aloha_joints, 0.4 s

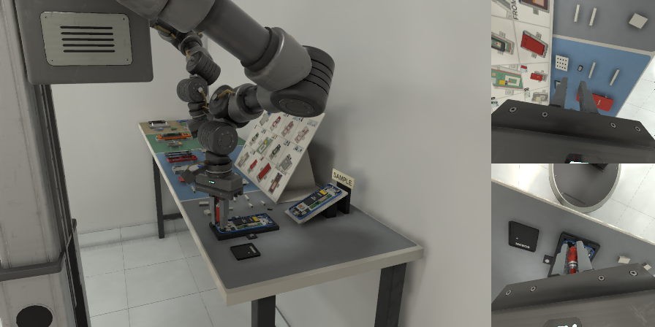R joints 61 -9 -114 98 -75 -31 161, 274 25 40, 0 0 -100, -61 79 0, 15. L joints 75 58 -122 136 -55 -57 -114, 338 348 133, 35 5 -94, -94 1 -35, 22. Torso joints 937. Base. Camera 106 -773 430, 27 92 -29, 96 -28 0
[1.304, 1.010, -2.131, 2.378, -0.951, -0.998, -1.992, 0.20, 1.066, -0.154, -1.989, 1.706, -1.309, -0.540, 2.810, 0.13, 0.937, 0.000, 0.000, 0.000]

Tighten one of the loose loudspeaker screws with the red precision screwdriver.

[1.308, 1.009, -2.133, 2.382, -0.958, -0.997, -1.984, 0.20, 1.147, -0.201, -2.092, 1.730, -1.216, -0.477, 2.116, 0.00, 0.936, 0.000, 0.000, 0.000]
